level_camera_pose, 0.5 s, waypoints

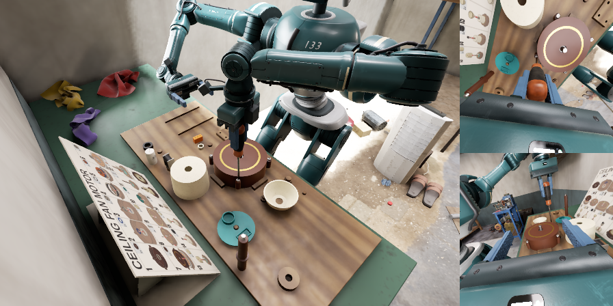R -115 475 741, 63 -1 -77, -77 0 -63, 100. L 18 439 483, 0 100 -1, 58 1 82, 29. Base. Camera 1485, -1 71 71, 100 1 0
R471619435563499423423500437100 L504610371500600499558501582029 B500500500

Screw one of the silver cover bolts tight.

L504610370501600501456500590000
